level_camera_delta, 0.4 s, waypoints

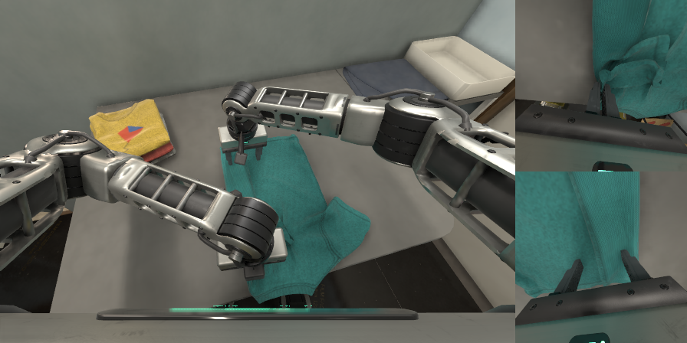R -38 481 370, -3 99 10, -98 -1 -22, 70. L -10 469 92, 0 100 0, 99 0 14, 5. Base. Head 0 56. Camera 1278, 0 83 56, 100 0 0

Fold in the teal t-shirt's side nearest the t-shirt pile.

R513502515500506500499 L500501500500500500495 B500500500 E500499
